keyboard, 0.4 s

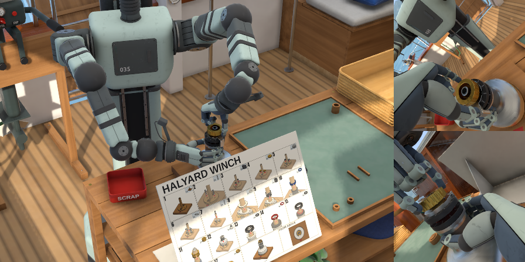R 49 1050 1378, 83 7 56, 56 0 -83, 45, tips 12 11 104, 18 68 105, 3 69 105, -10 69 102. L 51 984 1377, 0 100 -1, 66 -1 -75, 37, tips 12 -5 105, 13 -73 106, 5 -37 62, -8 -34 55. Base. Camera 1172, 0 59 81, 100 0 0

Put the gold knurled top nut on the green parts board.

R> x15 L> d1 r1 e46 x1
